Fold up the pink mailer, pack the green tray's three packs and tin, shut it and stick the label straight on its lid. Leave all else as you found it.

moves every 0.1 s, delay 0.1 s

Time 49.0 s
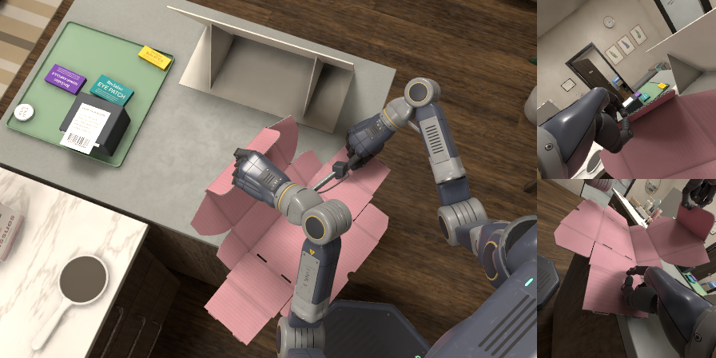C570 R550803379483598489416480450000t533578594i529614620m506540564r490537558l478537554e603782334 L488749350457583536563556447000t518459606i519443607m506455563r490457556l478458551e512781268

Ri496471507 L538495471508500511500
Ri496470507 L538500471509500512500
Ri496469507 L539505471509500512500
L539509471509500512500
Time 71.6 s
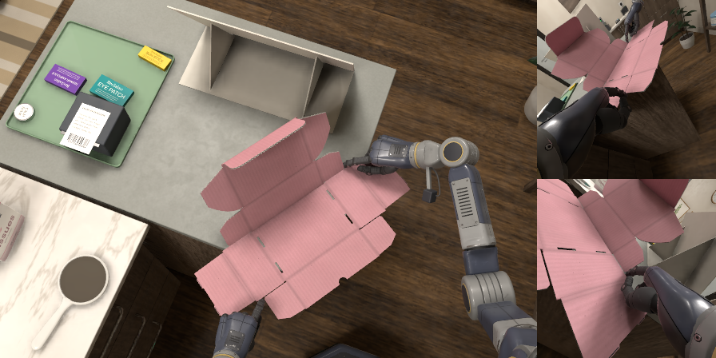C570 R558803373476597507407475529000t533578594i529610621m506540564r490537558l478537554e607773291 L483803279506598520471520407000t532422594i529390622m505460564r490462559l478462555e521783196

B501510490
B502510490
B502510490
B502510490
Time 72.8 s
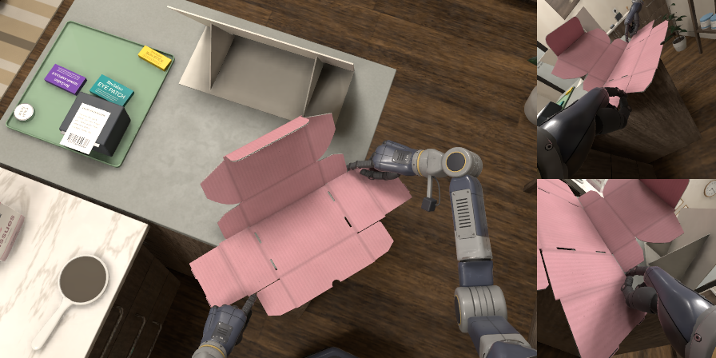C570 R560803370477597509410476536000t533578594i529610621m506540564r490537558l478537554e602773285 L478804282507598519464520409000t532422594i529390621m505460564r490462559l478462555e510783197

hold
B500501499
B501502498
B501504496
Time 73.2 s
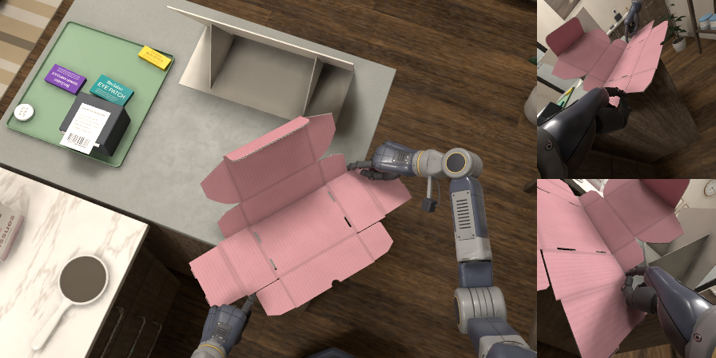C570 R560803370478597509410476536000t533578594i529609621m506540564r490537558l478537554e602773285 L478803282507598519463520409000t532422594i529390621m505460564r490462559l478462555e510783197

B501505495
Ri499498501 B501506494
B501507493
B501508492
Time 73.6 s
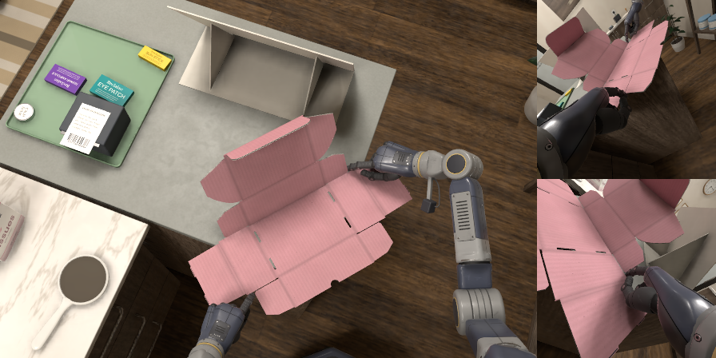C570 R560803370478597509411476538000t533578594i529610621m506540564r490537558l478537554e601773283 L477804283508598519462520410000t532422594i529390622m505460564r490462559l478462555e507783197

Ri500498501 B502509491
B502510490
B502510490
B502510490
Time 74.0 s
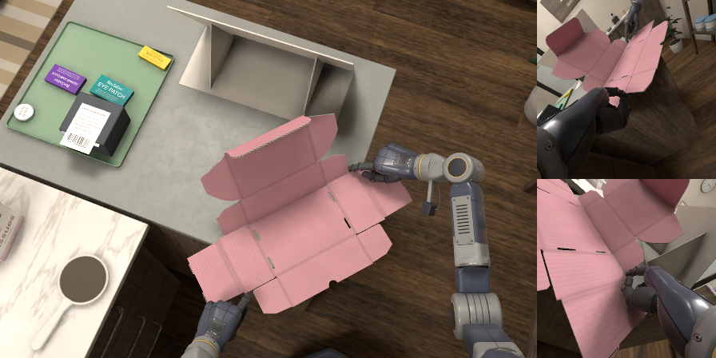C570 R561803369478597510412476540000t533578594i528610621m506540564r490537558l478537554e599773281 L475804284508598519459520411000t532422594i529390622m505460564r490462559l478462555e502783197

B502510490
B501510490
Ri501498501 B501510490
B502509491
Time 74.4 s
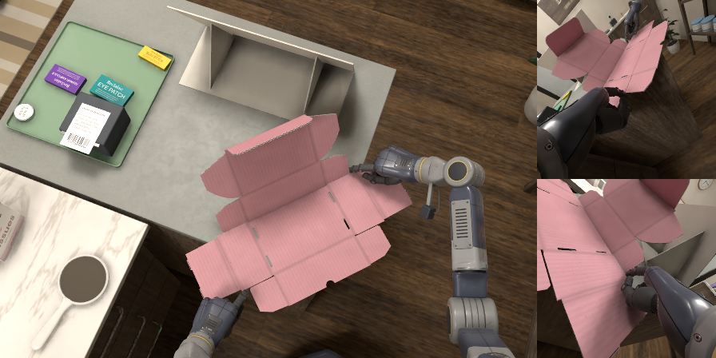C570 R561803367478597510413476543000t533578594i528610621m506540564r490537558l478537554e597773278 L473804286509598519457520412000t532422594i529390622m505460564r490462559l478462555e498783198

Ri501498500 B502508492
Ri501499500 B501507493
B501506493
Ri500497501 B501505494
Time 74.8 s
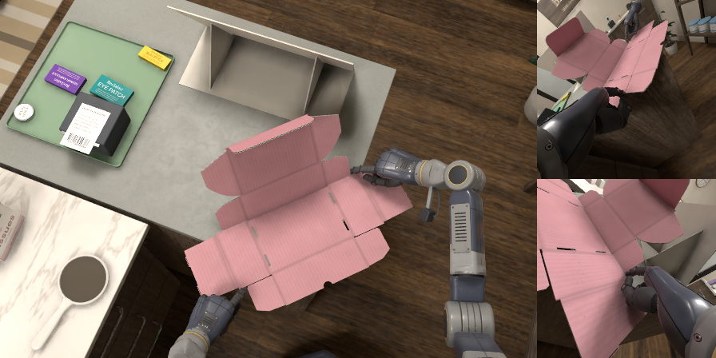C570 R561803366479597511414476545000t533578594i529611621m506540564r490537558l478537554e595773277 L471804287509598518455520413000t532422594i529390622m505460564r490462559l478462555e494783199

B500504496
B500503498
hold
hold
